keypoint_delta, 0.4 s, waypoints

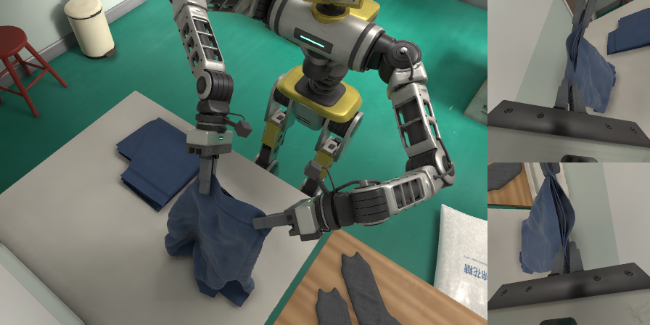R -66 660 390, -8 68 -73, -44 -68 -58, 6. L 47 657 309, -87 49 7, 44 69 58, 5. Base. Camera 1052, 2 82 57, 100 -2 0

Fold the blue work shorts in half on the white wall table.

R573593601518519524519532526 L578597602513511518515523520 B500500500
